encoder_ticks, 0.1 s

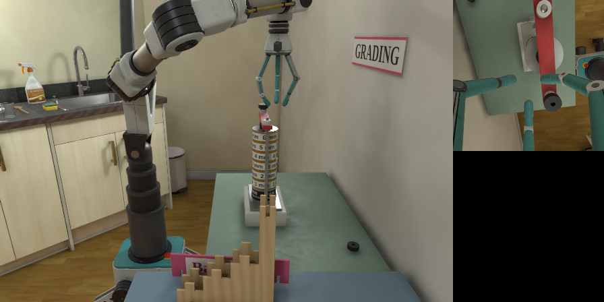R joints 135 51 -114 90 -66 98 75, 521 -257 369, 0 1 -100, -77 64 1, 42, tips 0 -28 199, 24 14 199, -23 14 199. Torso joints 302. Base. Camera 355 -1303 569, 0 95 -33, 100 -1 -2
3580,2632,746,3069,1300,3167,2897,42,0,-28,199,24,14,199,-23,14,199,302,0,0,2048

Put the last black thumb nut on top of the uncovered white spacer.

3546,2648,753,3044,1267,3157,2723,43,0,-28,200,25,14,199,-24,14,200,302,0,0,2048
